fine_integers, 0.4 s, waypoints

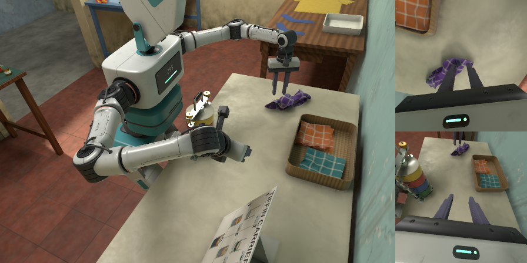R 506 -237 228, 14 69 -71, 98 -20 0, 49. L 543 303 109, 1 0 -100, -93 -37 -1, 34. Base. Camera 661 -837 855, -33 67 -66, 92 39 -6
50646,-23681,22849,-19616,-15970,-8073,4876,54254,30327,10851,-25998,17559,-60,3447,0,0,0

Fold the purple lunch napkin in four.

50642,-23683,22847,-19619,-15971,-8071,4876,51985,31566,10502,-29494,10854,-106,3447,4,-3,-3
